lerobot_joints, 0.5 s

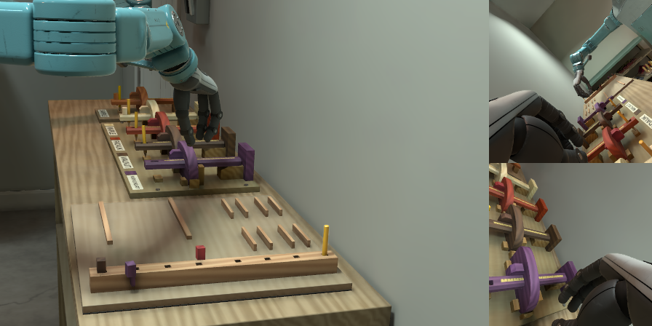R joints 104 52 -97 118 67 -51 38, 509 -135 117, 6 3 -100, 79 61 7, 19, tips 15 29 124, 24 64 125, 6 64 125. L joints 70 52 -30 47 124 -107 -84, 516 385 164, 4 -53 -85, -7 84 -53, 5, tips 16 -37 125, 21 -56 125, 4 -57 125. Torso joints 271. Base. Camera 232 -1303 424, 29 92 -28, 96 -29 4
{"right_j1.pos": 104.2, "right_j2.pos": 51.6, "right_j3.pos": -97.4, "right_j4.pos": 118.0, "right_j5.pos": 66.9, "right_j6.pos": -51.2, "right_j7.pos": 38.2, "right_grip.pos": 20, "right_thumb_x.pos": 15.2, "right_thumb_y.pos": 29.5, "right_thumb_z.pos": 124.3, "right_index_x.pos": 24.2, "right_index_y.pos": 64.0, "right_index_z.pos": 125.4, "right_middle_x.pos": 6.1, "right_middle_y.pos": 63.9, "right_middle_z.pos": 125.0, "left_j1.pos": 69.6, "left_j2.pos": 52.0, "left_j3.pos": -30.3, "left_j4.pos": 47.2, "left_j5.pos": 123.6, "left_j6.pos": -106.7, "left_j7.pos": -83.5, "left_grip.pos": 5, "left_thumb_x.pos": 15.5, "left_thumb_y.pos": -36.6, "left_thumb_z.pos": 124.8, "left_index_x.pos": 21.0, "left_index_y.pos": -56.2, "left_index_z.pos": 125.0, "left_middle_x.pos": 3.6, "left_middle_y.pos": -57.3, "left_middle_z.pos": 125.3, "t1.pos": 271.2, "forward.pos": 0.0, "left.pos": 0.0, "turn_left.pos": 0.0}

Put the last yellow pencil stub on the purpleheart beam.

{"right_j1.pos": 106.1, "right_j2.pos": 64.4, "right_j3.pos": -99.0, "right_j4.pos": 110.5, "right_j5.pos": 73.1, "right_j6.pos": -50.3, "right_j7.pos": 29.5, "right_grip.pos": 20, "right_thumb_x.pos": 15.2, "right_thumb_y.pos": 30.0, "right_thumb_z.pos": 124.3, "right_index_x.pos": 25.0, "right_index_y.pos": 64.5, "right_index_z.pos": 124.8, "right_middle_x.pos": 6.2, "right_middle_y.pos": 63.8, "right_middle_z.pos": 125.0, "left_j1.pos": 69.8, "left_j2.pos": 52.2, "left_j3.pos": -30.3, "left_j4.pos": 47.6, "left_j5.pos": 123.8, "left_j6.pos": -106.7, "left_j7.pos": -83.1, "left_grip.pos": 6, "left_thumb_x.pos": 15.6, "left_thumb_y.pos": -36.4, "left_thumb_z.pos": 124.8, "left_index_x.pos": 20.9, "left_index_y.pos": -56.4, "left_index_z.pos": 125.0, "left_middle_x.pos": 3.6, "left_middle_y.pos": -57.8, "left_middle_z.pos": 125.8, "t1.pos": 268.5, "forward.pos": 0.0, "left.pos": 0.2, "turn_left.pos": 0.0}
